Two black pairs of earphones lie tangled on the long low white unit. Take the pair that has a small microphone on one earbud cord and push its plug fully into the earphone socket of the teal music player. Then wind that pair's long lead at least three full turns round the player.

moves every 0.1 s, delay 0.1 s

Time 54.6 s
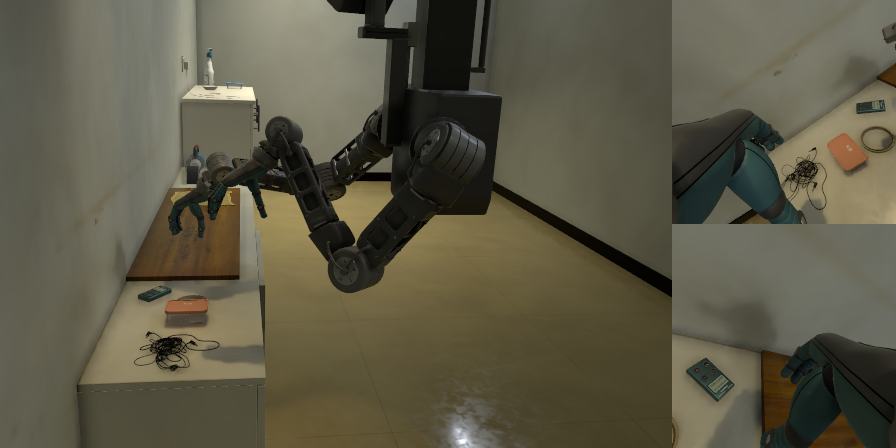C516 R396637679501600500406501534069t514505624i521588625m504589625r488589622e498602716 L448596608499600500599501514096t515512623i521394624m504394625r487393622e519615570

R460531461500512500500
R464527464500511500500
R471522471500508501500
R483515483500505501500
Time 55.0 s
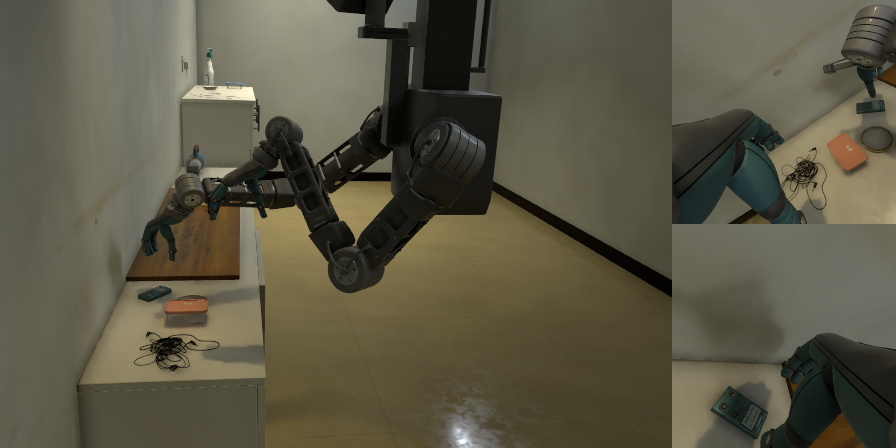C516 R381647663500600500412500547069t514505624i521588625m504589625r488589622e485601694 L448596608499600500599501514096t515512623i521394624m504394625r487393622e519615570

R494508495
hold
R501501503
hold
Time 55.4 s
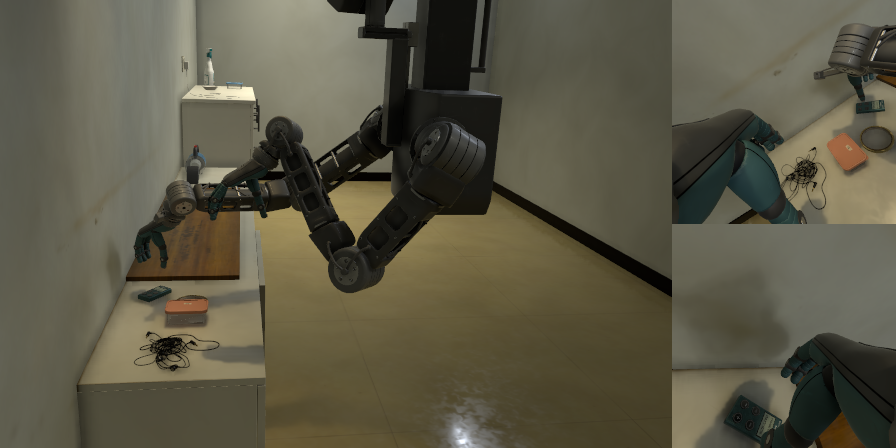C516 R379649662500600500413500549069t514505624i521588625m504589625r488589622e484601691 L448597608499600500599501514096t515512623i521394624m504394625r487393622e519615570

hold
R500508500
R500516501
R500526502
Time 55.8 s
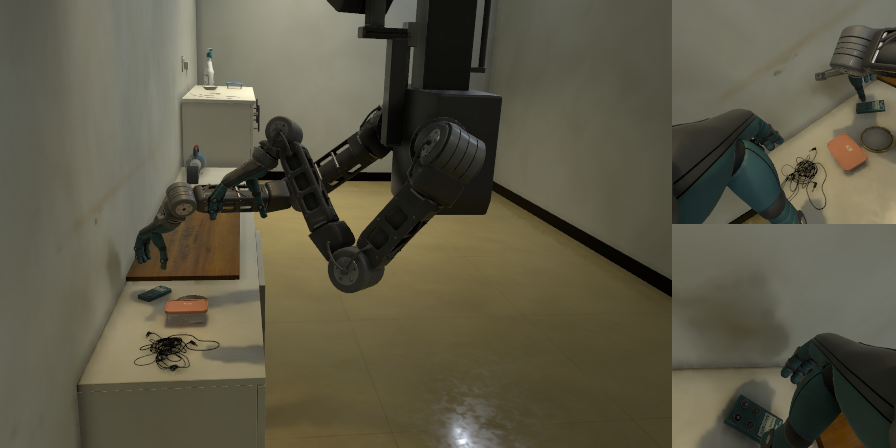C516 R379651662500600500413500549069t514505624i521588625m504589625r488589622e484601690 L448596608499600500599501514096t515512623i521394624m504394625r487393622e519615570

R499530501
R499533500500499500500
R499532500
R500528501
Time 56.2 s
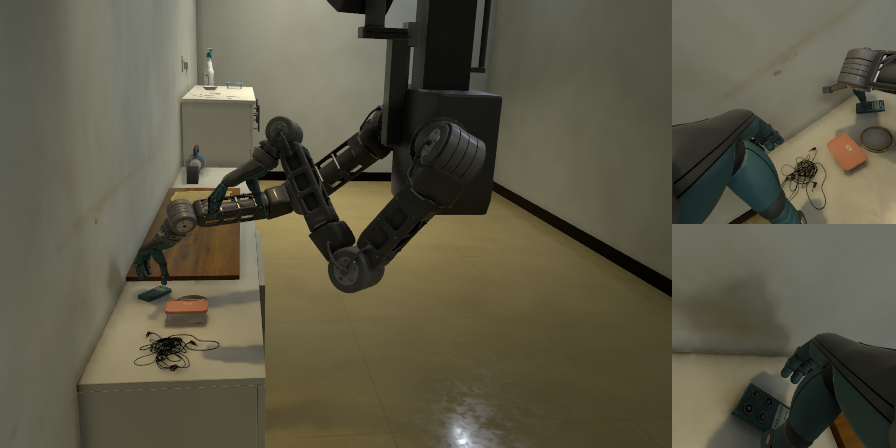C516 R379665663500600500413500548069t514505624i521588625m504589625r488589622e484602686 L448596608499600500599501514096t515512623i521394624m504394625r487393622e519615570

R500521500
R500514500
R500510500
R500508500
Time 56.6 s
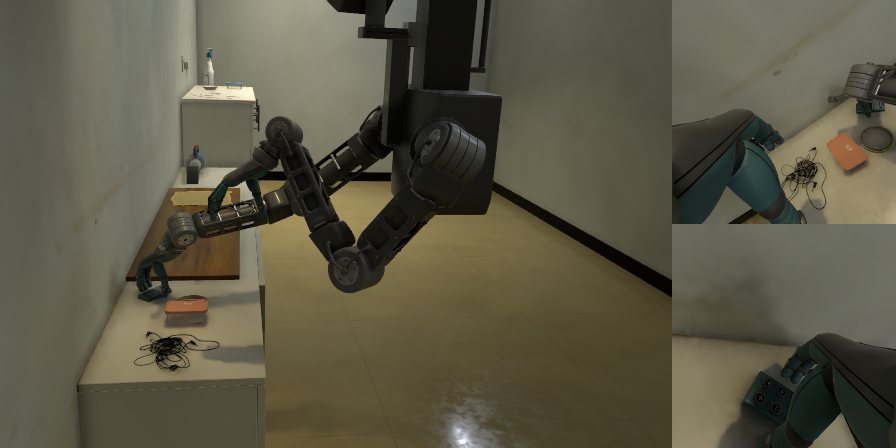C516 R379672663500600500412500548069t514505624i521588625m504589625r488589622e484602684 L448596608499600500599501514096t515512623i521394624m504394625r487393622e519615570

R500507500
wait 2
Rt501500500
Rm500502501
hold
R502502500i500501500
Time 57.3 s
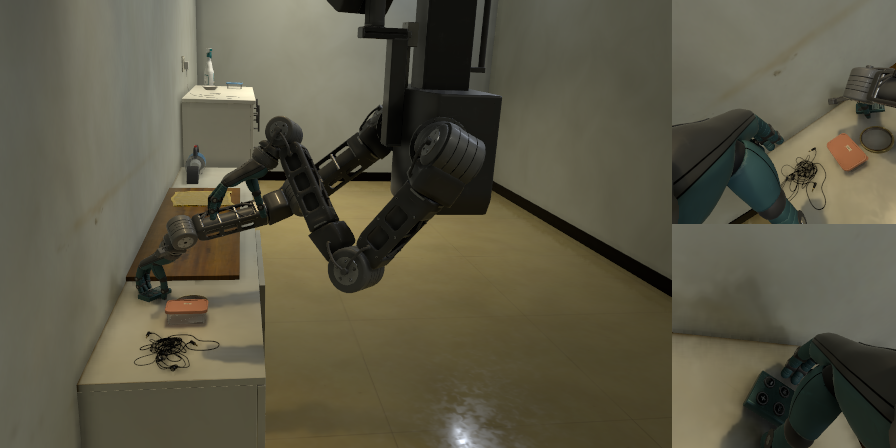C516 R378673663499600501413499548068t515505624i521588625m504588625r488589622e484602682 L448597608499600500599501514096t515512623i521394624m504394625r487393622e519615570

R502500500
R502500500m501502501
Rm501502501
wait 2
Rt500506500i500495500m500496500r500495500
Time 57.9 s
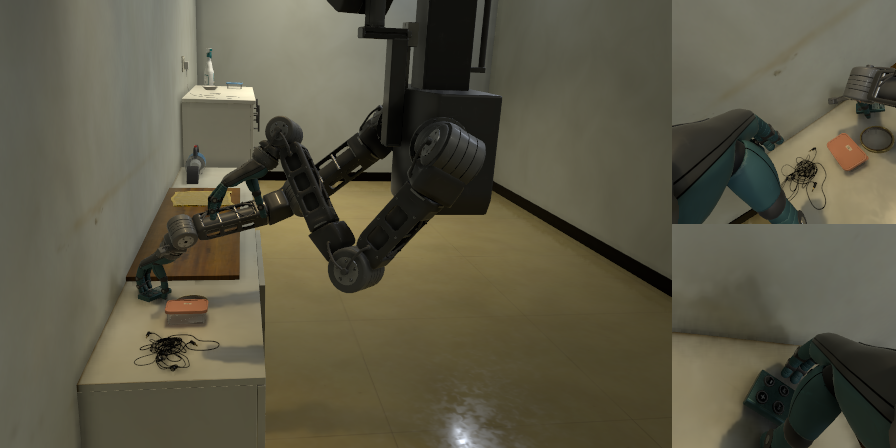C516 R379673663500600501413499548069t515505624i521589625m504589626r488589622e484602683 L448596608499600500599501514096t515512623i521394624m504394625r487393622e519615570

hold
Rt500506500i500495500m500495499r500495500
Rt500505500i500495500m499495499r500495500
Rt500504500i500495500m499495500r500495500
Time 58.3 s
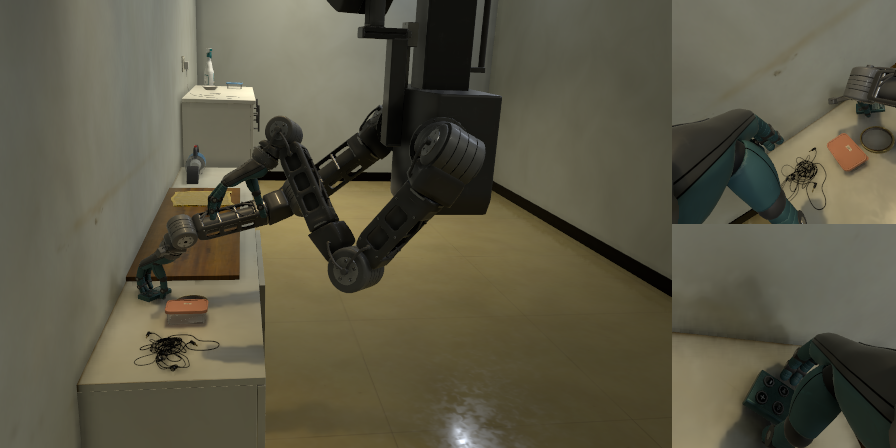C516 R379673663500600501413500548057t515512624i521583625m504584625r488583622e484602683 L448596608499600500599501514096t515512623i521394624m504394625r487393622e519615570

Rt500504500i500495500m500495500r500495500
Rt500504500i500495500m500495500r500495500
Rt500504500i500495500m500495500r500495500
Rt500504500i500495500m500495500r500495500
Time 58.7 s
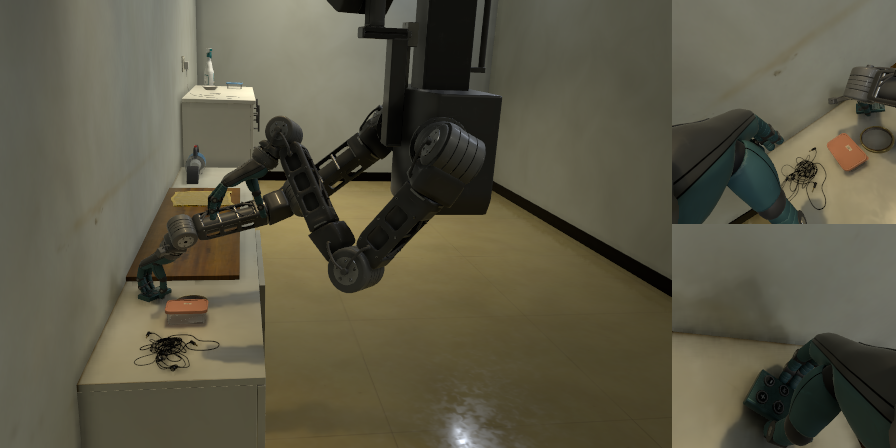C516 R379673663500600500413500548048t515516624i521578625m504579625r488577622e484602683 L448596608499600500599501514096t515512623i521394624m504394625r487393622e519615570

Rt500504500i500495500m500495500r500495500
Rt500499500i500495500m500495500r500499500
Rt499500500i501500500m500501500
Rt500511498i500496499m500499499r500498499
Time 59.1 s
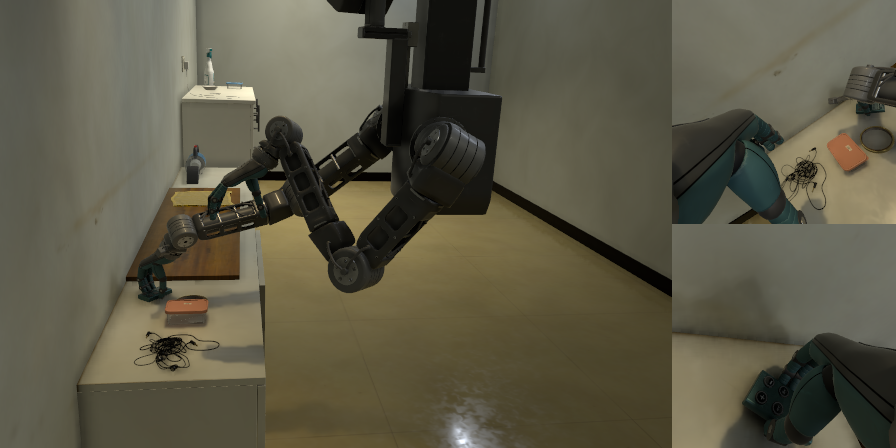C516 R379673663500600500413500548044t515515624i521574625m504574625r488574622e484602683 L448596608499600500599501514096t515512623i521394624m504394625r487393622e519615570

Rt501522496i500491498m500497499r500497499
Rt502527494i499487497m500493498r500496499
Ri500486497
Rt501525494i500484497m501491498
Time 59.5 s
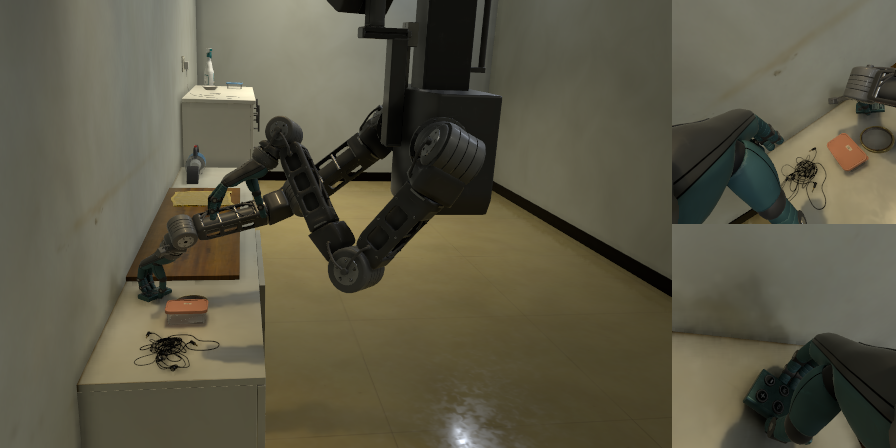C516 R379673663500600500413500548041t516519624i521575625m504575625r487574621e484602683 L448596608499600500599501514096t515512623i521394624m504394625r487393622e519615570

hold
hold
R503487499
R507474498e506503518
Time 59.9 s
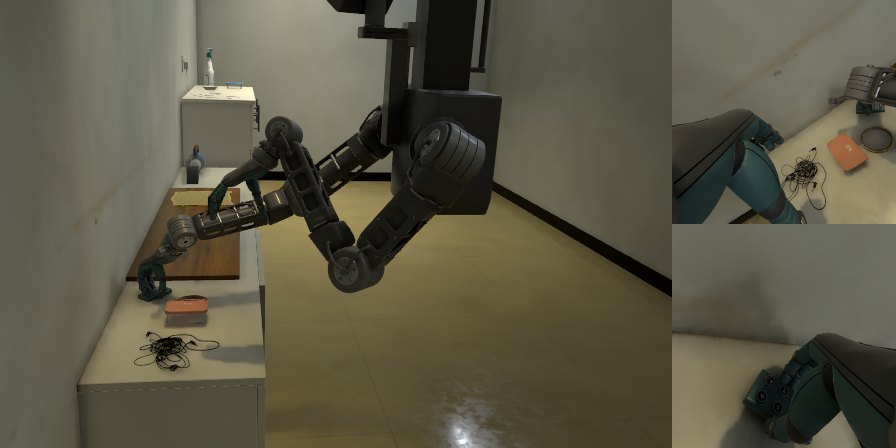C516 R379671663500600500413500548041t516519624i521574625m504574625r487574621e484603684 L448596608499600500599501514096t515512623i521394624m504394625r487393622e519615570

R515462495500497500500e511506527
R525460492500494500500e517509531
R538470486500490500500e525514533
R548484481500486499500
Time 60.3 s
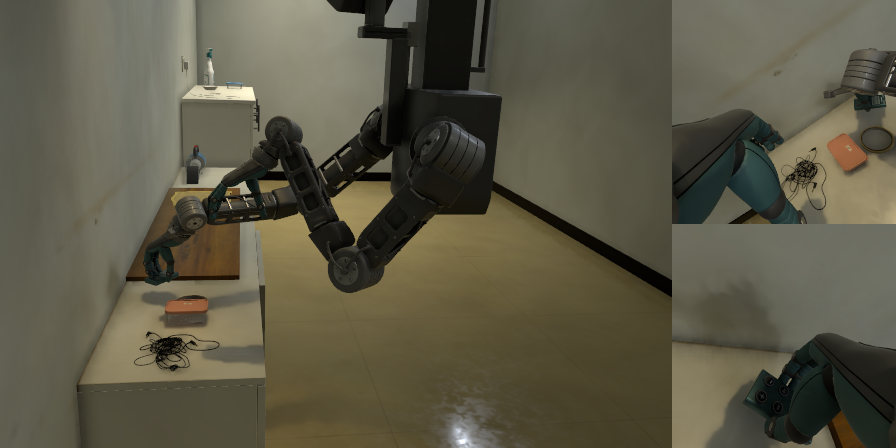C516 R389657659499600500409499541041t516519624i521574625m504574625r487574621e491607697 L448596608499600500599501514096t515512623i521394624m504394625r487393622e519615570

R554495479500484499500
R554498479500485499500
R554500479500486500500
R553500479500486500500e527505524
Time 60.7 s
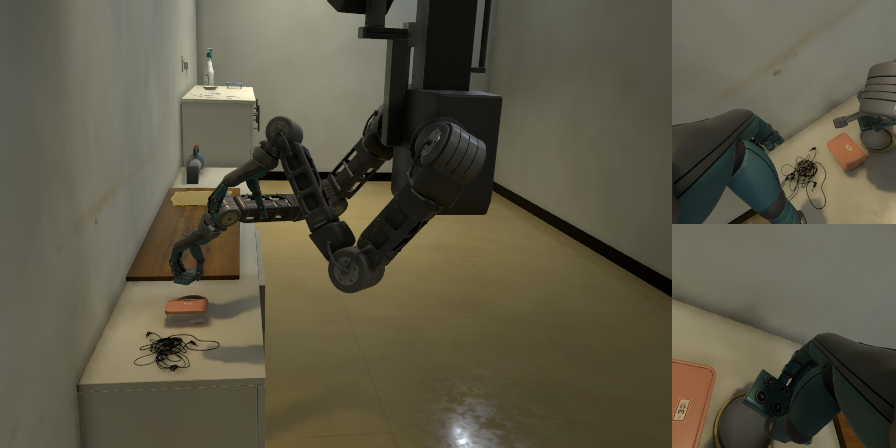C516 R409655652500600501403500523041t516518624i521574625m504574625r487574621e501611706 L448597608499600500599501514096t515512623i521394624m504394625r487393622e519615570

R553505479500485499500
R552510480499486499500
R549519481499487499500
R544526483500488500500
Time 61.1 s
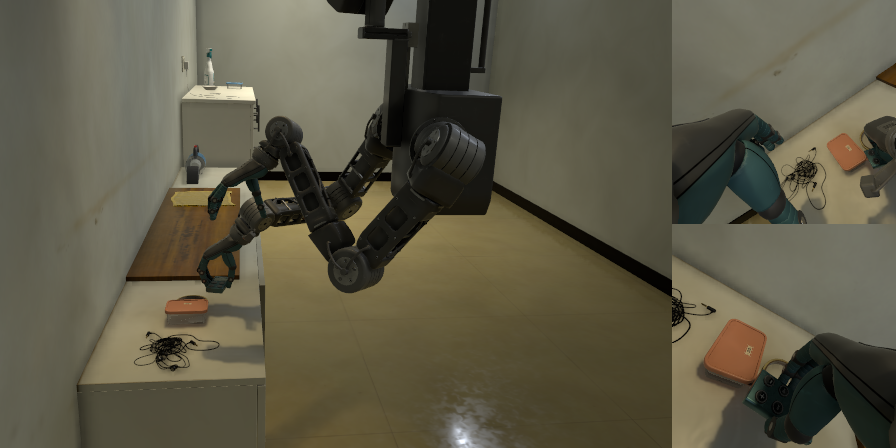C516 R432658644500600500400500503041t516518624i521574625m504574625r487574621e512613715 L448596608499600500599501514096t515512623i521394624m504394625r487393622e519615570

R528530489500492500500
R511529495
R500521499
R498513500
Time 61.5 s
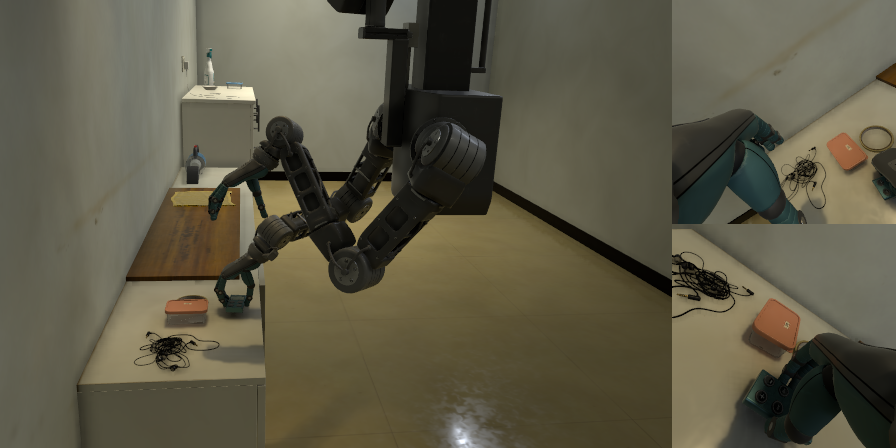C516 R442670640500600500400500494041t516518624i521574625m504574625r487574621e520615717 L449597608499600500599501514096t515512623i521394624m504394625r487393622e519615570

R499508500
R501506500
hold
hold
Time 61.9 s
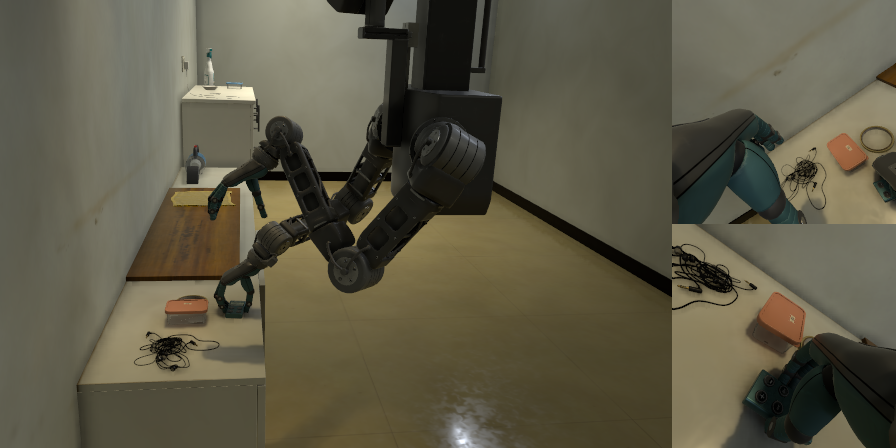C516 R442673640500600500400500494041t516518624i521574625m504574625r487573621e520616716 L448596608499600500599501514096t515512623i521394624m504394625r487393622e519615570

R499500501
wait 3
R500501500t500513498i499493499m500496500r500498500
Rt501500500i500499500m500499500r500499500
Rt500498500i500502500m500502500r500502500
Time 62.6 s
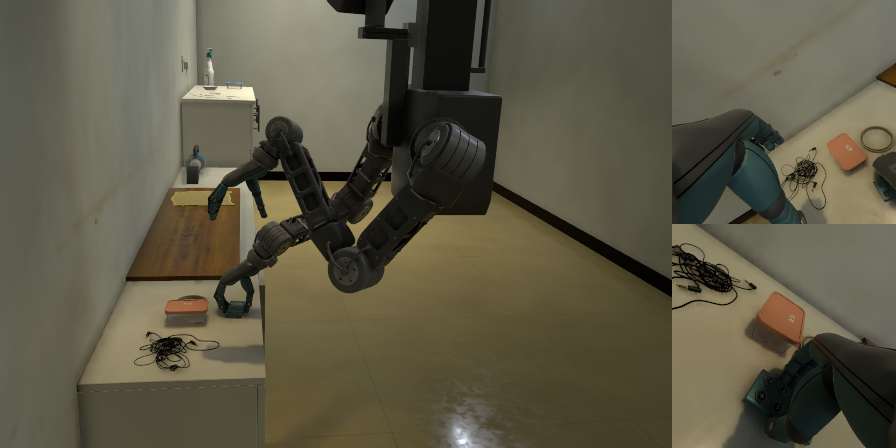C516 R442673640500600500400500494041t516518624i521574625m504574625r487573621e521616716 L448596608499600500599501514096t515512623i521394624m504394625r487393622e519615570

Rt500496500i500504500m500504500r500505500
Rt499492500i500509500m500510500r500510500
Ri500510500m500508500
Ri500510500m500507500r500506500
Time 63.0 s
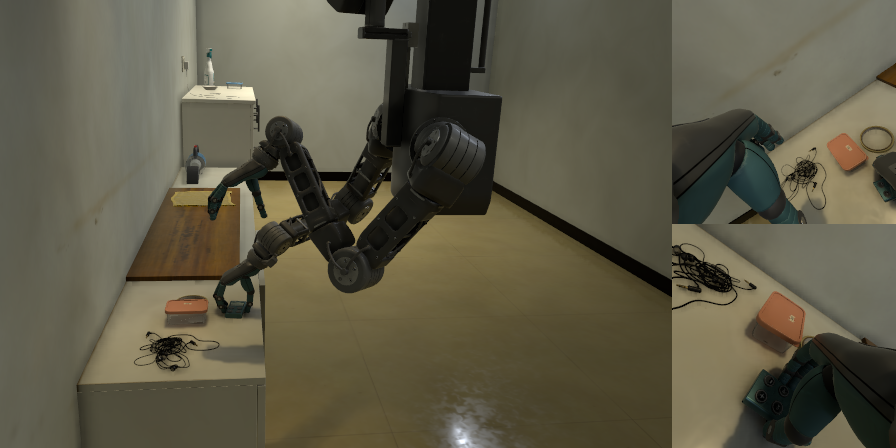C516 R442673640500600500400500494050t516513625i521578625m504578625r487578621e521616716 L448597608499600500599501514096t515512623i521394624m504394625r487393622e519615570

Rt500499500i500507500
Rt500501500m499503500
R500500500i500499500
Rt500505500m499500500
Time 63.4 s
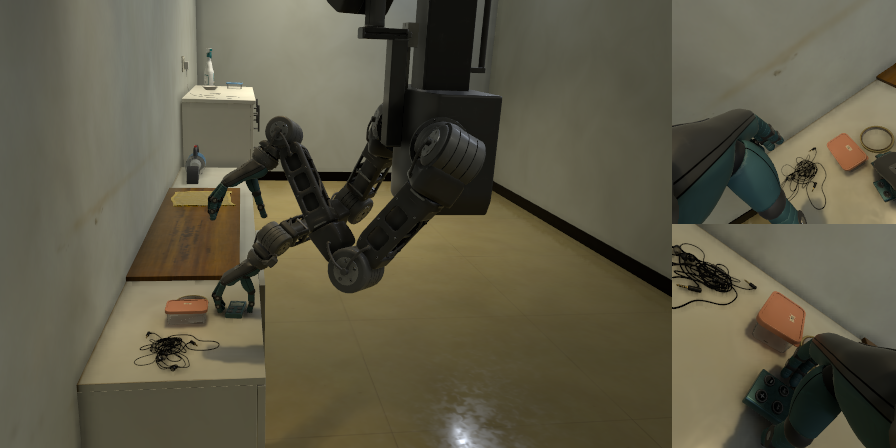C516 R442673640500600500400500494063t515509625i521588625m504584625r487584621e521616716 L448596608499600500599501514096t515512623i521394624m504394625r487393622e519615570

Rt500514499i500492500m500496500
Rt501523497i500487500m501492500
Rt501524496i499485499m501492499 Lm500501500
Rt501520495i499485498m500491499r500496500 Li498500500m500515500r500508501
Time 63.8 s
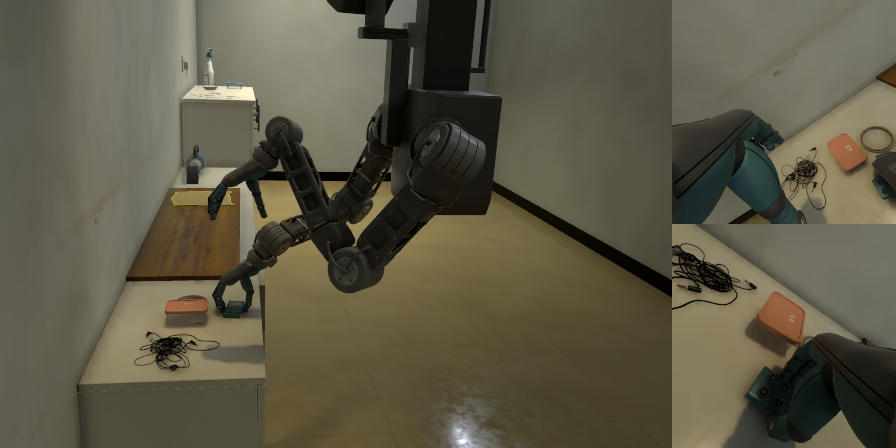C516 R442673640500600500400500494042t515523623i521580626m504580625r487584621e521616716 L448596608499600500599501514096t515512623i521394624m504394625r487393622e519615570

Rt501519495i499485497m500489498r500489500 Li496500500m500547485r500538496
Ri500484497m500489498r500489500 Li495500500m501555465r502563471
Ri500485498 Lm502542453r502554450
Rt501521494r501498500 Li498500500m502518464r503527454
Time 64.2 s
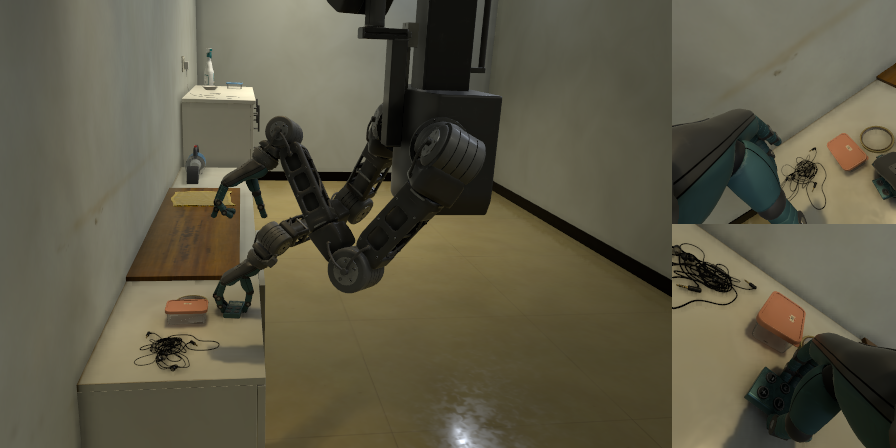C516 R442673640500600500400500494041t516522624i521578625m504577625r487576622e521616716 L448596608499600500599501514076t515512623i517395624m505447601r488447606e519615570

Ri500487498r501498499 Lr501505473
Lr500500491
Lr500499495
R500495500t500513497i500492499m500494499r500499500e497497502 Lt500489501i500511501
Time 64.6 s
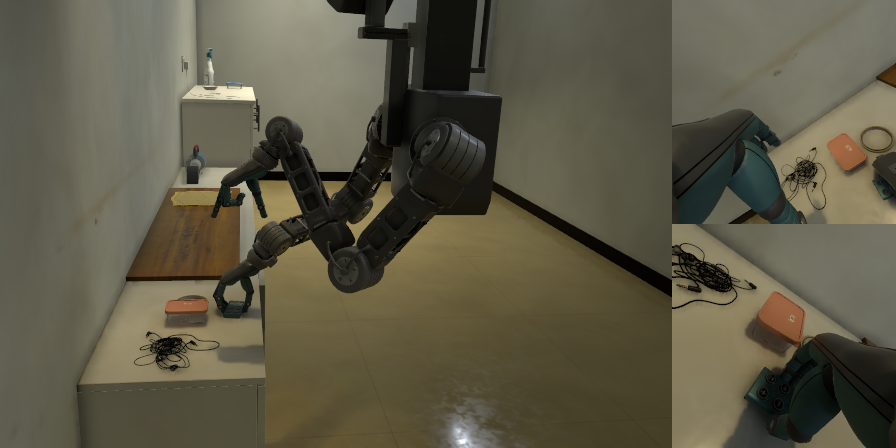C516 R442673640500600500400500494041t516522624i521578625m504577625r488576621e521616716 L448596608499600500599501514072t515512623i515395624m506457575r490460567e519615570

R500486500t500504499i500497500m500497500r500501500e495495504
R499471505t499497500i500501500m500499500 Lt500486501i500513501
R499455513 Lt500487501i500513501m500500499r500500499
R501451529500499500500 Lt500496500i500504500m500499500r500501500
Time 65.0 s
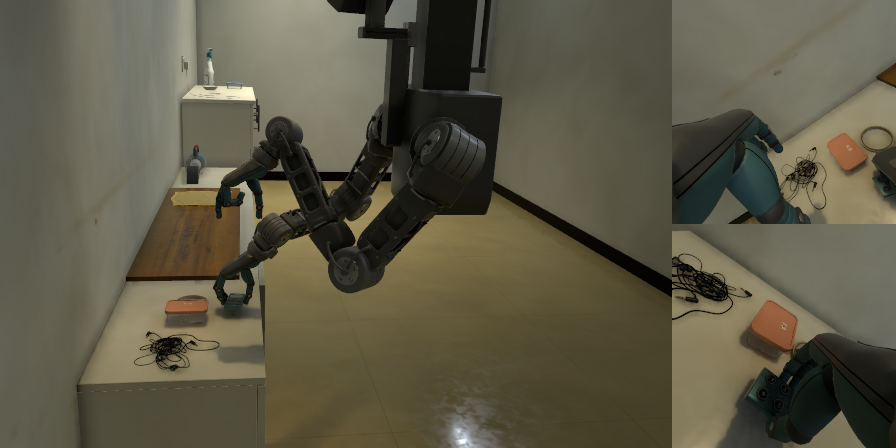C516 R442662643500600500400500494045t515518624i521579625m504577625r488577621e519613720 L448597608499600500599501514048t515497625i516411626m506457574r490459566e519615570

R504461546500497500500 Lt500484500i500516500m500500498r500500499
R506474558501496500500t500494500i500503500m500505500r500505500e514456552 L500507503502500500500t500502499i500497499m500500501r500500501e501502494
R508480562501496500500t500492500i500505500m500507500r500507500 L499519507504501500500e504506483
R507481561500496500500 L497534511507501501500m500500501e506509470
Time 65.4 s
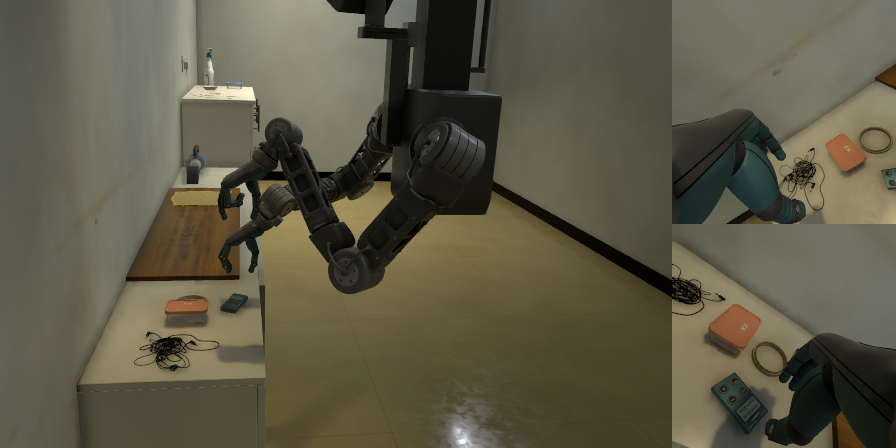C516 R443650661500600500400500490049t515516624i521580625m504579625r488580621e522601734 L448598609499600502599501514039t515490625i515417626m506457574r490460566e519615569

R507481560499496499500 L496546514511502501500e508510459
R505484546500497500500 L496554516513502501500e508508452
R502491523 L495557517514502501500e505503451
L495558517514502500500e504500456
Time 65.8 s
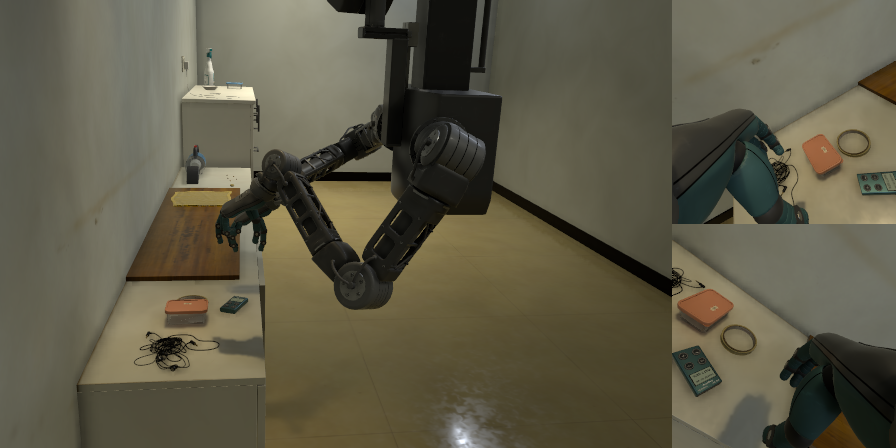C516 R445643684500600500401500485058t515510624i521583625m504583625r488584621e528571753 L446621618497598519599501511047t515496624i516411625m506457575r490460566e523619549

L495557515514502500500e512503473
L495557517514502501500e521508489
L496558520514502501500e523511498
L496552519513502501500
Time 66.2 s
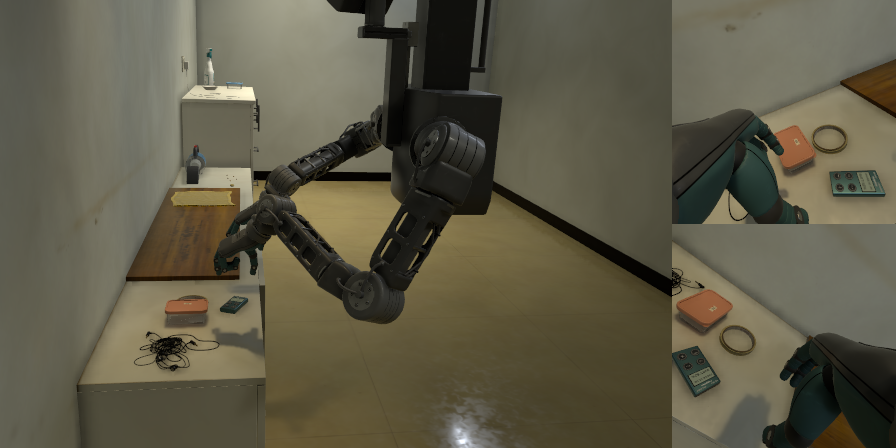C516 R445643683500600500401500485058t515510624i521583625m504583625r488584621e528571753 L444641624498594535600499508047t515496624i516411625m506457575r490460566e527620542

L496541514510502501500
L496526508507501501500
L498512503
L499503501501500501500
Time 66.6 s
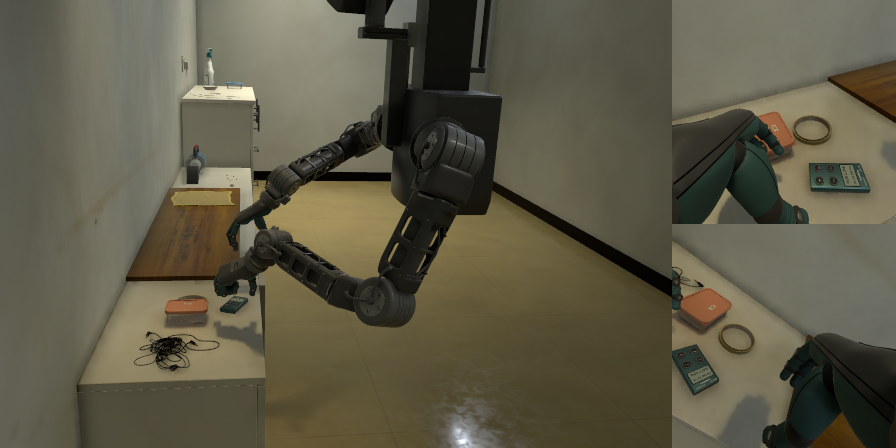C516 R445643683500600500401500485058t515510624i521583625m504583625r488584621e528571753 L442657629498588547600499506047t515496624i516411625m506457575r490460566e533624543

hold
hold
Rt500499501i500501501
Rt500494501i498507501m500490497r500493499
Rt500487501i496514501m501471481r500474489
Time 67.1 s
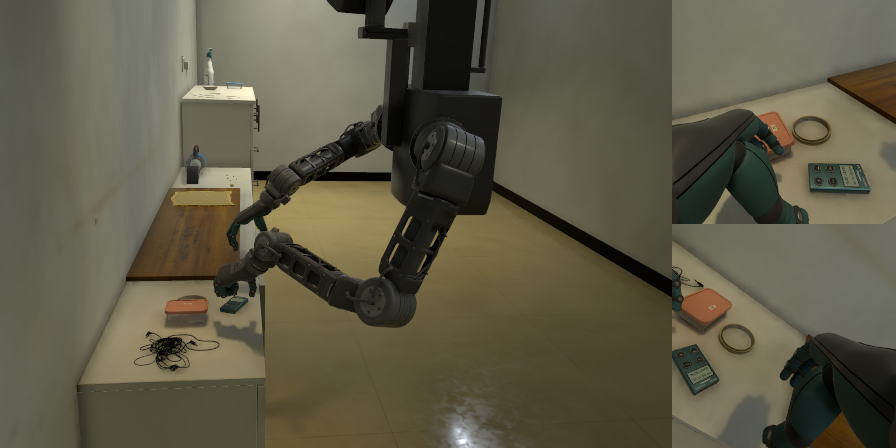C516 R445643683500600500401500486059t515510624i521585626m504583625r488584621e528571753 L442657629497588547600500506047t515496624i516411625m506457575r490460566e533624543

Rt500484500i495515499m502465463r502458465
Rt500484498i496514497m502475458r502465451
Rm501489473
hold
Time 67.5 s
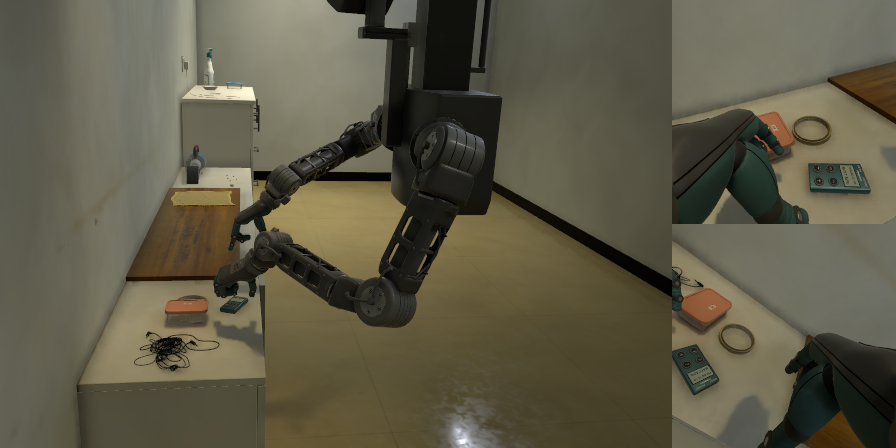C516 R445643683500600500401500486066t515493624i516600626m506547589r489542588e528571753 L442657629497588547600500506047t515496624i516411625m506457575r490460566e533624543

Rm500498494r501499494
Rr500501495
L499501503499502500500t500498500i500501500
Rr500501498 L497502508496505501500
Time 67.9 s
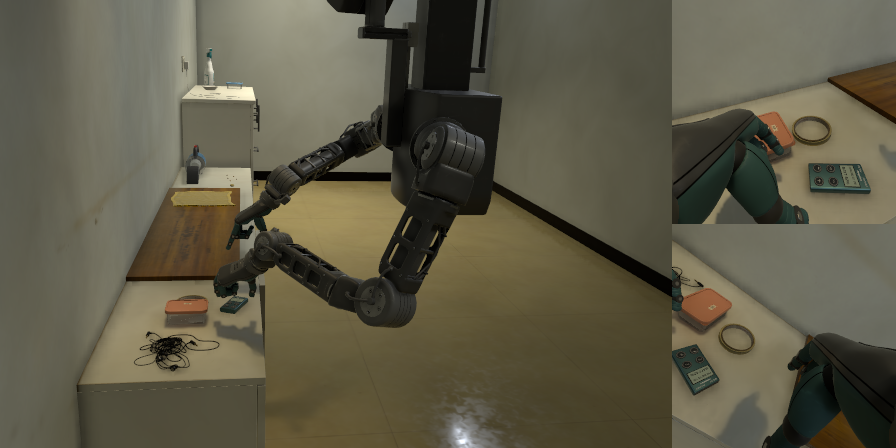C516 R445643683500600500401500486071t515488623i515606624m506543575r490539567e528571753 L442657629497588547600500506047t515496624i516411625m506457575r490460566e533623543

L495504513493508501500
L493506519490511501500
L491508523488514501500
L491508524488515502500
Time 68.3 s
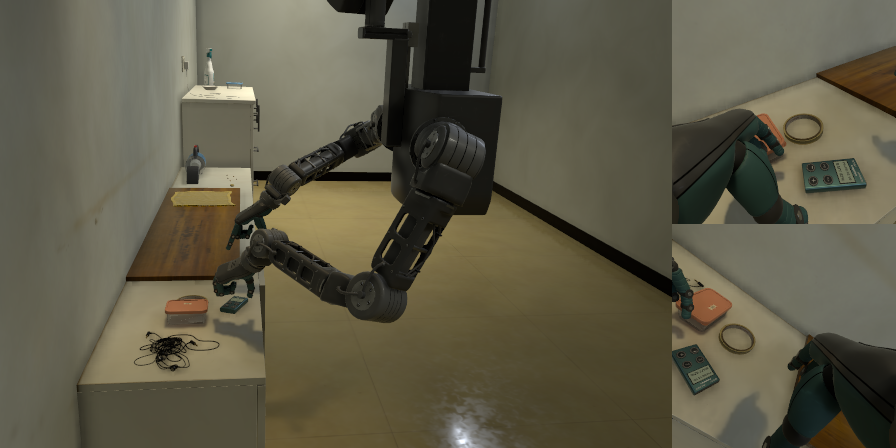C516 R445643683500600500401500486071t515488623i515606624m506543575r490540566e528571753 L440659635502593537600501493045t515494624i516412625m506457575r490460566e524620549

L492511522489514502500
L494516520490512502500e477485518
L496520515492509501500e479485512
L498522507e487490506
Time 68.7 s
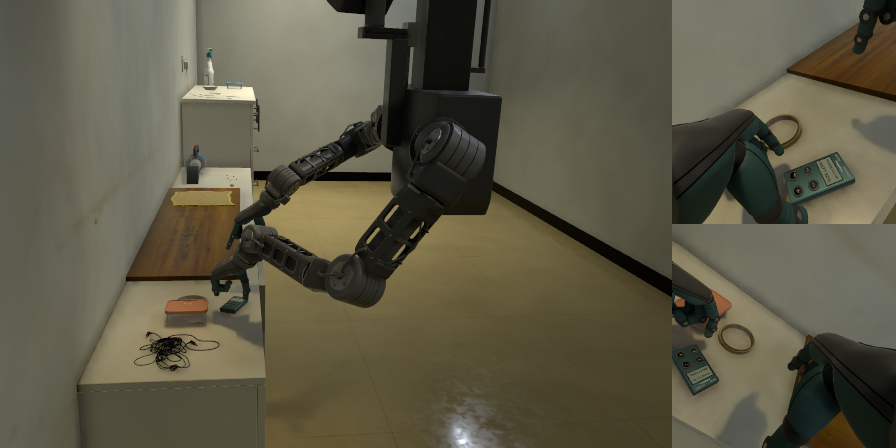C516 R445643683500600500401500486071t515488623i515606624m506543575r490540566e528571753 L437665644505598521596501474045t515494624i516412625m506457575r490460566e514614556

L500520502499501500500e495496503
L501514500e498498501
L501509500e497498499
L500506500e496497498
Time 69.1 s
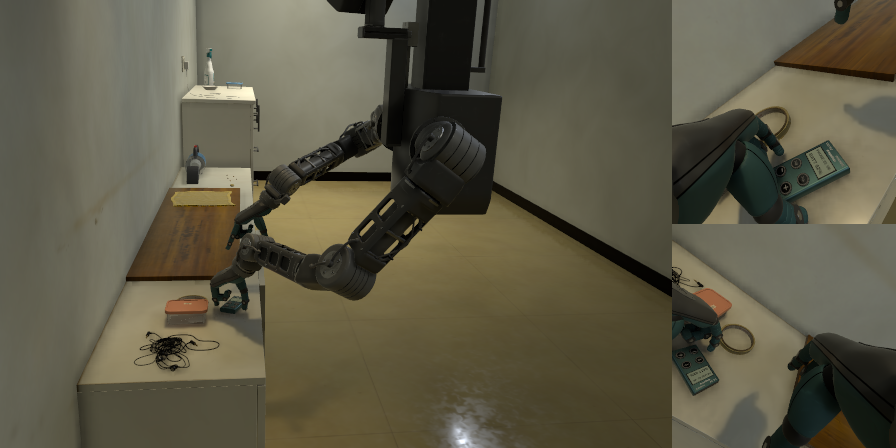C516 R445643683500600500401500485071t515488623i515606624m506543575r490540566e528571753 L437672645506598518596500471045t515494624i516412625m506457575r490460566e512612556

L499504500e496497498
hold
Li499499501
Lt499499501
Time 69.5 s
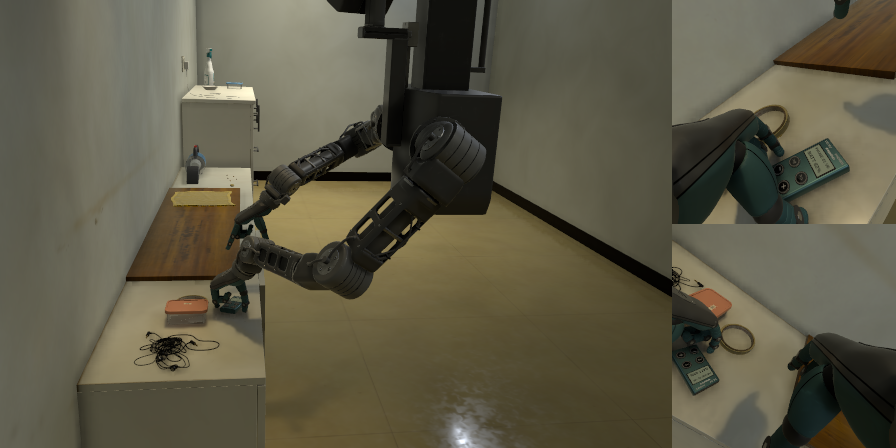C516 R445643683500600500401500486071t515488623i515606624m506543575r490540566e528571753 L436673645505598519596500471045t515495624i516413625m506457575r490460566e511612556

hold
L501502499
L501500499i500498500
Lt500494500i500505500m500500499r500500499
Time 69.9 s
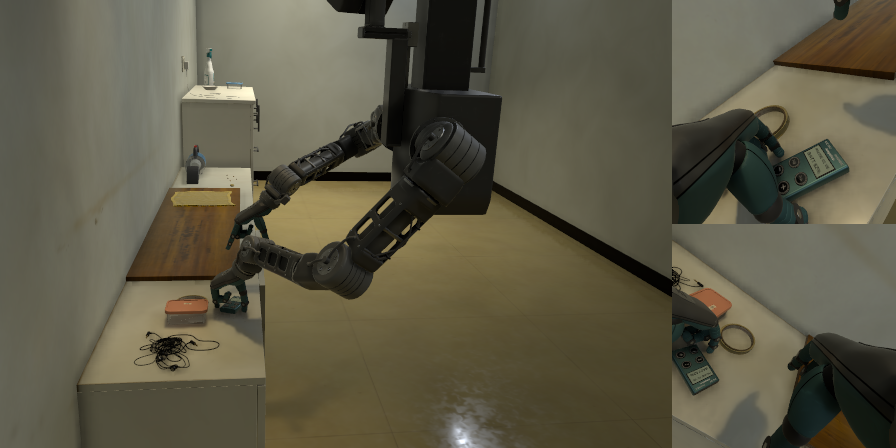C516 R445643683500600500401500486071t515488623i515606624m506543575r490540566e528571753 L436672645505598518596500471044t515494625i515413626m506457575r490460566e511612556

L500499499t501483499i501517499m500500497r500500497
R500500500 Lt502471496i503529496
Lt500506500i500493500m500500501r500500501
L500500500t499514500i499485500
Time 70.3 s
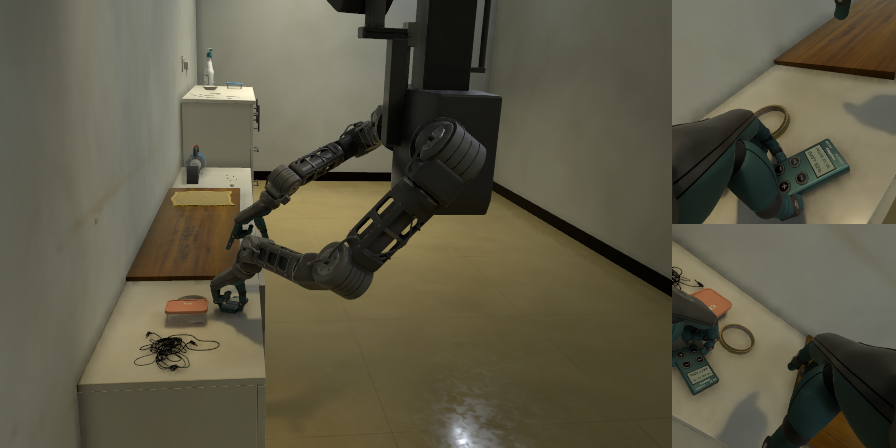C516 R445643683500600500401500485071t515488623i515606624m506543575r490540566e528571753 L436672645505598518596500472026t515482624i516425625m506457572r490460564e511612556

Lt500516499i499484499
Lt500507499i500495499
Lt500495500i500504500
Lt500494500i500507500
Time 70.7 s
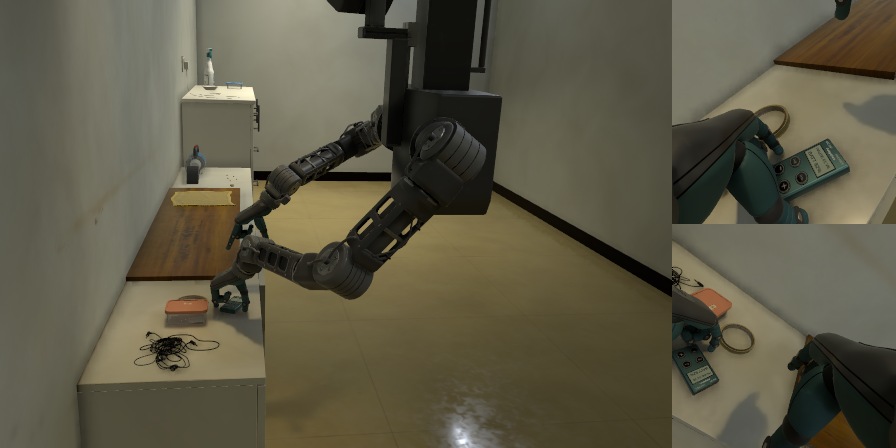C516 R445643683500600500401500486071t515488623i515606624m506543575r490540566e528571753 L436672645505598518596500472047t515496624i515411625m506457574r490460566e511612556

Lt500494500i500506500
Lt500495500i500505500
Lt500495500i500506500
hold
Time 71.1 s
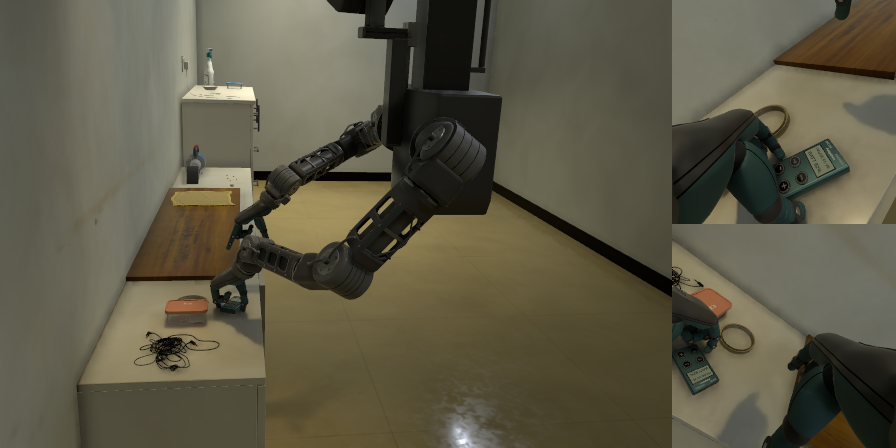C516 R445643683500600500401500486071t515488623i515606624m506543575r490540566e528571753 L436672645505598518596500472034t515487624i515420625m506457574r490460566e511612556

Lt500497500i500505500
Lt500497500i500505500
Lt500497500
Lt500496500i500505500
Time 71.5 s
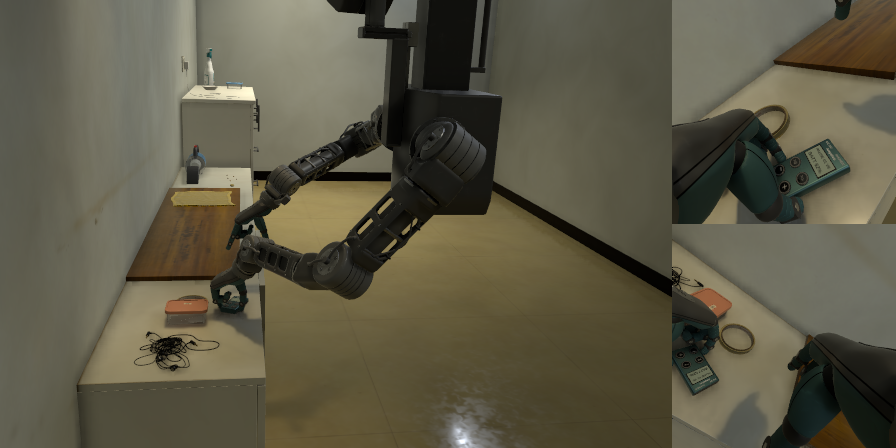C516 R445643683500600500401500486071t515488623i515606624m506543575r490540566e528571753 L436672645505598518596500472029t515484624i515425625m506457574r490460566e511612556

Lt500498500i500502500
Lt501494499i501506499m500500498r500500499
Lt501489499i501511498m500500497r500500497
Lt501487498i501512498m500500497
Lt501486498i501513498m500500497r500500497
Lm500500497r500500497
Lm500500497
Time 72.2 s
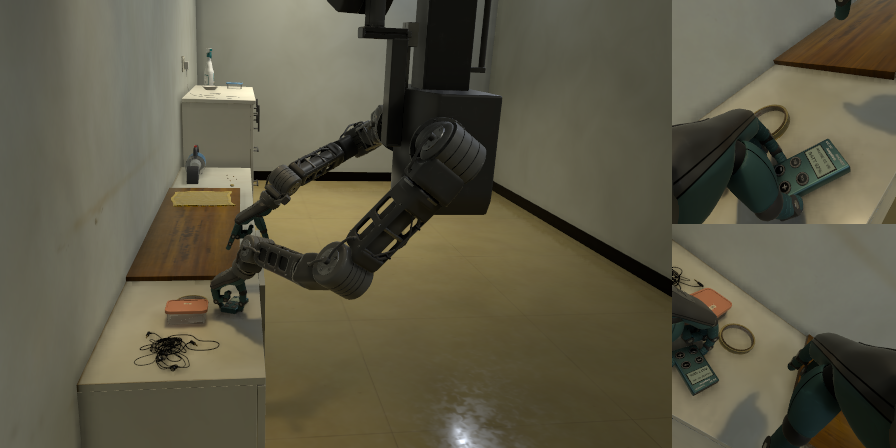C516 R445643683500600500401500486071t515488623i515606624m506543575r490540566e528571753 L436672645505598518596500472026t515483624i515427625m506457570r490460563e511612556

Lm500500497r500500497
hold
L501500500500497500500m500500497r500499497
L503500500500492500500
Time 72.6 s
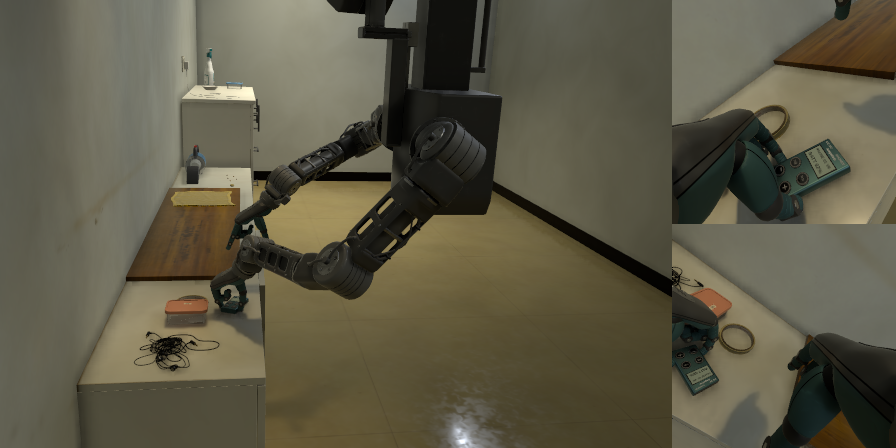C516 R445643683500600500401500486071t515488623i515606624m506543575r490540566e528571753 L436672645505598518596500473026t515483624i515427625m506456566r490459559e512612556

L506500500500487500500m500500497r500499498e507505504
L508500500500484500500e504503504
L508500500500483500500m500499498r500499498e500500503
L507500500500484500500e497498504
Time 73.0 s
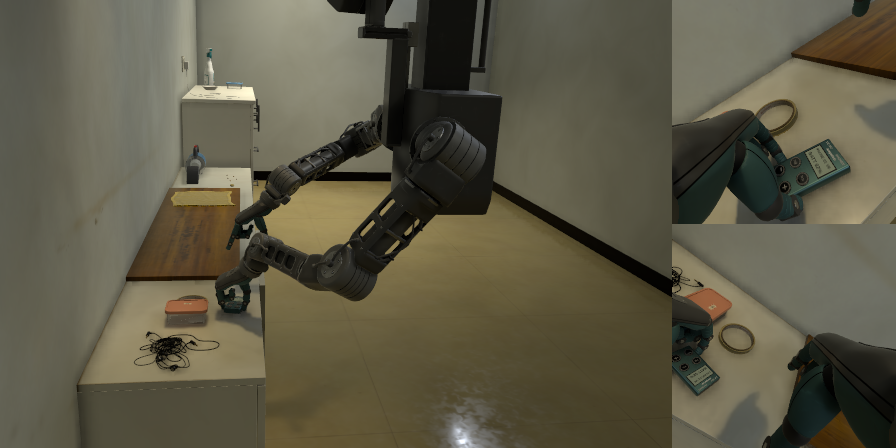C516 R445643683500600500401500485071t515488623i515606624m506543575r490540566e528571753 L439672645502598519600500491026t515483624i515427625m506456564r490458557e513613557

L504500500500489500500e496497503
L502500500500495500500
hold
hold
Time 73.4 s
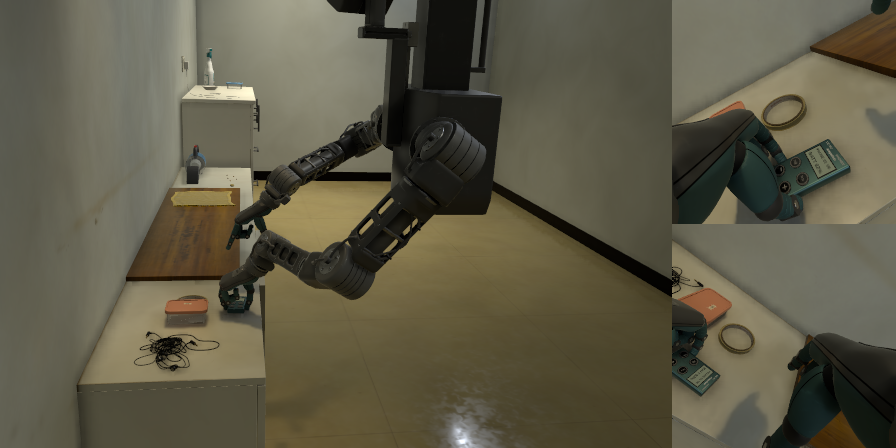C516 R445643683500600500401500486071t515488623i515606624m506543575r490540566e528571753 L440672645499598520600500504027t515483624i515427625m506455563r490458556e512612558

hold
Lt500493499i501507499
Lt501500500i500500501
Lt500502500i500498500
Lt500504500i500496500
Lt500508500i500491499m500501503r500501503
Lm500500506r500501505
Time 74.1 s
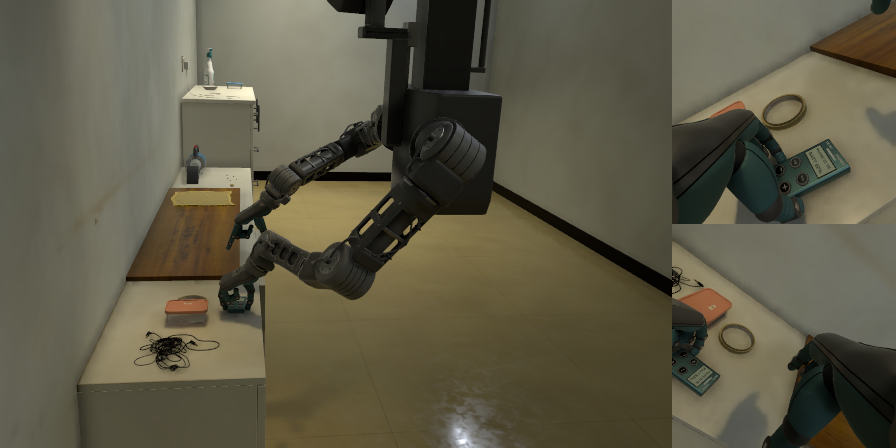C516 R445643683500600500401500486071t515488623i515606624m506543575r490540566e528571753 L440672645499598520600500504034t515487624i515421626m506456563r490458556e512612558

Lt500503500m500500506r500502508
Li500499500m500500506
Lm500500505r500501505
Lm500500504
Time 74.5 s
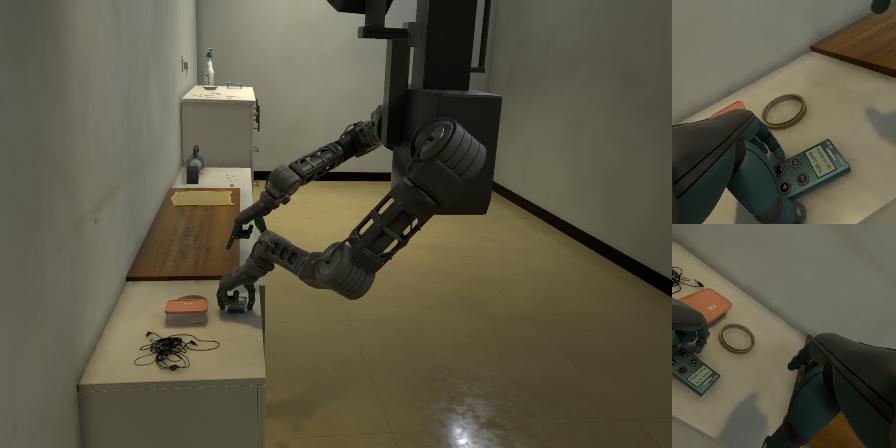C516 R445643683500600500401500486071t515488623i515606624m506543575r490540566e528571753 L440672645499598520600500504039t515490624i515417625m506456571r490460564e512612558

Lm500500503
Lr500500501
hold
L500500499504500500500
L500501498511500500500
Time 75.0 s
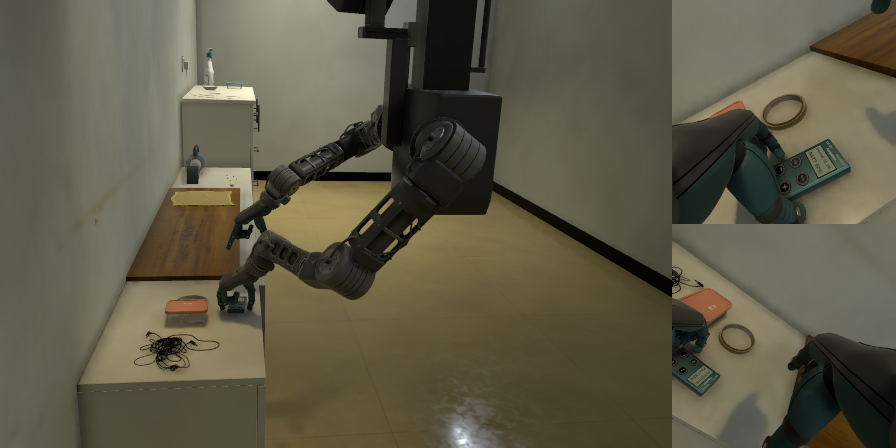C516 R445643683500600500401500486071t515488623i515606624m506543575r490540566e528571753 L440672645499598520600500504039t515490624i515417625m506456574r490460566e513613557

L500502496516500500500
L500502496518500500500
L500503497515499500500
L500504499510499500500
